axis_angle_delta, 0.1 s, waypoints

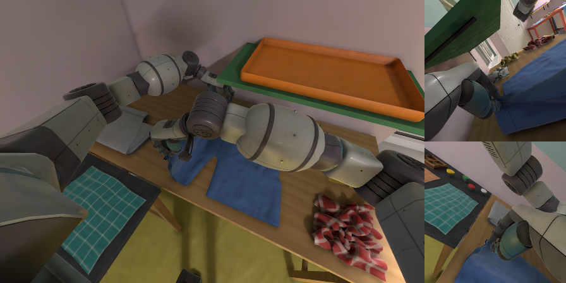R 413 302 179, 0 13 -99, 0 99 13, 0, tips 21 52 151, 31 69 154, 7 68 153. L 830 266 113, 5 -39 -92, -12 91 -39, 0, tips 22 -52 151, 31 -71 154, 6 -68 153. Base. Head 26 52. Camera 195 33 631, 56 27 -78, 43 -90 0

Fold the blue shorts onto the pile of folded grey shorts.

right position: -0.1 -3.2 0.5; rotation: -1.00 0.09 0.03 2.5; thumb: 0.3 2.3 -1.0; index: -0.2 -1.7 -0.7; middle: 0.0 -0.5 -0.2
left position: 0.1 -2.0 0.2; rotation: -0.95 -0.25 -0.19 0.5; thumb: 0.3 -2.3 -1.0; index: -0.1 1.8 -0.8; middle: 0.0 0.6 -0.3
base: 0.0 0.0 0.0
